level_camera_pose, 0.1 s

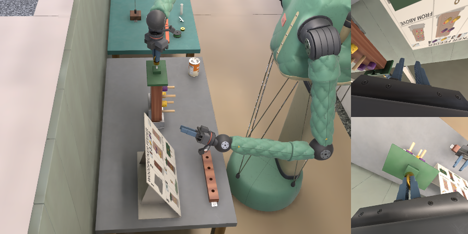R -44 1118 1463, 1 100 1, 73 0 -68, 6. L 92 1335 1213, -94 -33 11, 7 -50 -86, 27. Camera 1527, 3 72 69, 100 -4 0
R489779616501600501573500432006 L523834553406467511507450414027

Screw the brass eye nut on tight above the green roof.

R489781615500600500573500431000
